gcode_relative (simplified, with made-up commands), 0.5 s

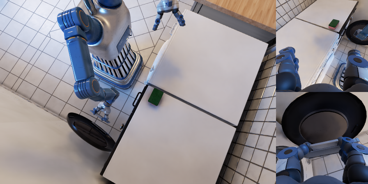R 258 -563 643, -16 -84 -51, -94 28 -18, 59, tips 0 -34 115, 18 41 117, -16 55 119. L 446 53 1060, 49 -64 -60, -82 -56 -7, 115, tips 0 72 116, 15 -71 117, -15 -71 117. Camera 529 -443 1731, -9 15 -98, 89 45 -1

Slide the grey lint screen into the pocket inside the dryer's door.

T1 G91 G1 X0.4 Y0.0 Z-44.9 A0.0 B0.0 C0.0 S43.3
T2 G91 G1 X0.4 Y0.7 Z-46.1
